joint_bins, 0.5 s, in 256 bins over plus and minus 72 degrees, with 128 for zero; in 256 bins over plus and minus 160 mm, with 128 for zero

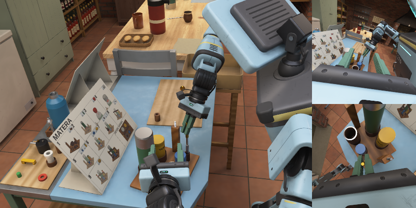R joints 135 36 -114 130 -107 46 44, 419 -46 175, 28 43 -86, 84 -54 0, 7. L joints 42 52 17 117 -49 75 -36, 407 280 384, 20 -98 -7, -98 -21 5, 57. Torso joints 430. Base. Camera 254 812 909, 25 -78 -57, -96 -25 -8

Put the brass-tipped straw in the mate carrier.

127 127 126 128 125 126 129 1 128 128 128 128 128 128 128 132 128 128 128 128
